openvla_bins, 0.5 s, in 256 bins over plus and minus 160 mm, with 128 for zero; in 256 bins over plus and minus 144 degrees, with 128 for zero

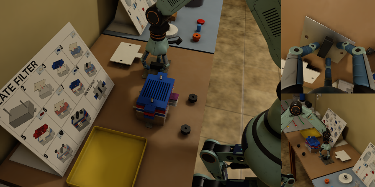R 67 -120 1057, 1 65 76, -32 72 -62, 53, tips 0 -35 147, 29 17 147, -30 18 146. Camera 707, 0 -69 -72

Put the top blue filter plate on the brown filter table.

129 84 77 128 128 128 98 128 126 128 131 129 128 126 129 128
